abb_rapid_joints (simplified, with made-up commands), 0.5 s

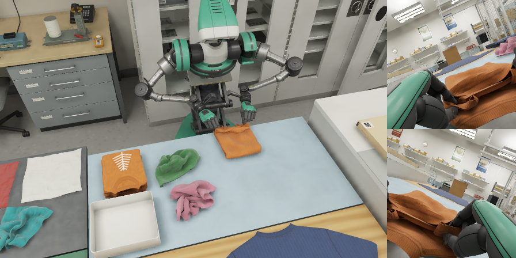R joints 38 55 -49 134 -15 -46 83, 537 -74 827, 58 38 -72, 76 7 64, 0, tips 17 42 123, 17 57 125, 6 45 64, -10 42 57, -22 41 51. L joints 95 55 -110 137 -18 -74 116, 524 78 824, 63 -25 -73, -77 -7 -64, 0, tips 12 -40 123, 16 -54 125, 7 -43 67, -10 -42 59, -22 -41 54. Torso joints 134. Base. Camera 1713 -435 2077, -69 13 -71, 19 98 -1
T_ROB_R: MoveAbsJ [38.4,55.2,-49.3,133.6,-14.5,-45.8,82.9], v10, fine, tool0;
T_ROB_R: g_MoveTo 0.0;
T_ROB_R: Set_thumb [17.2,42.1,122.7];
T_ROB_R: Set_index [16.6,56.8,125.0];
T_ROB_R: Set_middle [6.4,44.6,63.9];
T_ROB_R: Set_ring [-9.9,41.8,56.9];
T_ROB_R: Set_little [-22.0,41.3,51.4];
T_ROB_L: MoveAbsJ [95.3,55.2,-110.1,136.5,-17.7,-74.3,116.4], v10, fine, tool0;
T_ROB_L: g_MoveTo 0.0;
T_ROB_L: Set_thumb [11.5,-39.8,122.7];
T_ROB_L: Set_index [16.3,-54.3,124.7];
T_ROB_L: Set_middle [6.8,-42.9,67.2];
T_ROB_L: Set_ring [-9.8,-41.7,59.2];
T_ROB_L: Set_little [-21.8,-40.6,53.5];
Set_torso [134.3];
Set_base [0.0,0.0,0.0];

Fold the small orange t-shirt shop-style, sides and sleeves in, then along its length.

T_ROB_R: MoveAbsJ [39.3,55.6,-49.2,134.6,-12.3,-47.0,82.0], v20, fine, tool0;
T_ROB_R: g_MoveTo 12.7;
T_ROB_R: Set_thumb [14.8,27.3,124.5];
T_ROB_R: Set_index [14.8,66.8,125.4];
T_ROB_R: Set_middle [6.4,43.6,73.8];
T_ROB_R: Set_ring [-9.9,40.3,65.2];
T_ROB_R: Set_little [-21.5,39.8,58.4];
T_ROB_L: MoveAbsJ [95.8,55.8,-109.4,137.5,-15.9,-74.2,115.7], v20, fine, tool0;
T_ROB_L: g_MoveTo 12.0;
T_ROB_L: Set_thumb [15.2,-27.4,124.1];
T_ROB_L: Set_index [14.7,-65.7,125.4];
T_ROB_L: Set_middle [6.6,-43.7,73.9];
T_ROB_L: Set_ring [-9.8,-40.8,64.3];
T_ROB_L: Set_little [-21.5,-39.7,58.8];
Set_base [0.1,0.0,0.0];
